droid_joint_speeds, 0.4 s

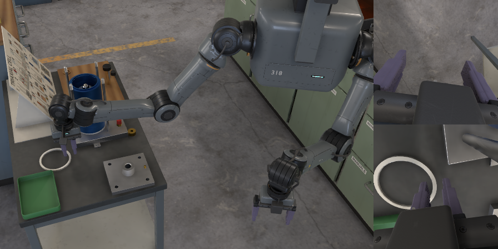R joints 11 31 60 73 19 -106 70, 240 -772 32, 0 0 -100, -46 89 0, 24. L joints 24 -12 -38 89 13 -115 28, 460 -55 67, 0 0 -100, 0 -100 0, 94. Torso joints 321. Base. Camera 1310 -266 1191, -74 -6 -67, -11 99 4

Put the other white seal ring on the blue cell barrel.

[0.25, 0.34, -0.12, -0.39, -0.05, -0.01, 0.03, 0.32, -0.01, 0.01, 0.00, 0.01, 0.00, -0.01, 0.00, 0.00, 0.000, 0.000, 0.000, 0.000]
